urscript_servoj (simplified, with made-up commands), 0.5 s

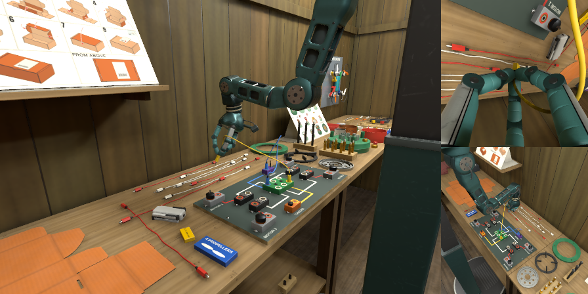R joints -5 10 94 -9 -105 -84, 439 88 142, 4 51 -86, 5 86 51, 1, tips 0 -8 152, 8 5 152, -8 4 152. Torso joints 825. Base. Camera -171 689 396, 69 -68 -27, -71 -71 -3
servoj([-0.0871, 0.1729, 1.6377, -0.1653, -1.8272, -1.4605])
rq_move(253)
set_thumb([0.000, -0.008, 0.152])
set_index([0.008, 0.005, 0.152])
set_middle([-0.008, 0.004, 0.152])
set_torso([0.825])
set_base([0.000, 0.000, 0.0000])

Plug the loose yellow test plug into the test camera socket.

servoj([-0.0920, 0.2037, 1.2729, -0.1624, -1.4957, -1.3759])
rq_move(255)
set_thumb([0.000, -0.005, 0.150])
set_index([0.002, 0.001, 0.149])
set_middle([-0.002, 0.001, 0.149])
